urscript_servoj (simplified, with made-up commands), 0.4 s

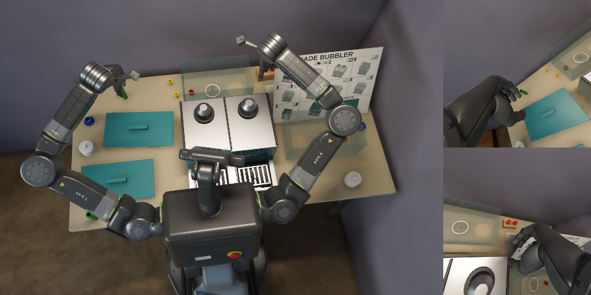R joints 148 41 -108 85 99 -93 67, 576 -246 279, -21 13 -97, 86 -45 -25, 32, tips 15 23 125, 24 70 125, 6 71 125, -10 40 66, -21 39 60. L joints 150 51 -101 95 98 -87 41, 547 259 311, -9 1 -100, -100 4 9, 28, tips 15 -25 125, 21 -68 125, 4 -68 125, -12 -68 122, -28 -71 109. Torso joints 113. Base. Camera -112 -1 1343, 36 -5 -93, -13 -99 1
right: servoj([2.5820, 0.7153, -1.8921, 1.4845, 1.7263, -1.6260, 1.1774])
right: rq_move(170)
right: set_thumb([0.015, 0.023, 0.125])
right: set_index([0.024, 0.070, 0.125])
right: set_middle([0.006, 0.071, 0.125])
right: set_ring([-0.010, 0.040, 0.066])
right: set_little([-0.021, 0.039, 0.060])
left: servoj([2.6196, 0.8931, -1.7674, 1.6507, 1.7095, -1.5146, 0.7088])
left: rq_move(181)
left: set_thumb([0.015, -0.025, 0.125])
left: set_index([0.021, -0.068, 0.125])
left: set_middle([0.004, -0.068, 0.125])
left: set_ring([-0.012, -0.068, 0.122])
left: set_little([-0.028, -0.071, 0.109])
set_torso([0.113])
set_base([0.000, 0.000, 0.0000])

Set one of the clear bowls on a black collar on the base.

right: servoj([2.5670, 0.5889, -1.9566, 1.3040, 1.7589, -1.6822, 1.3894])
right: rq_move(169)
right: set_index([0.024, 0.071, 0.125])
right: set_middle([0.006, 0.070, 0.125])
right: set_ring([-0.010, 0.040, 0.067])
left: servoj([2.6448, 0.8902, -1.7942, 1.6493, 1.7240, -1.5043, 0.7056])
left: set_thumb([0.015, -0.026, 0.125])
left: set_little([-0.028, -0.070, 0.109])
set_torso([0.111])
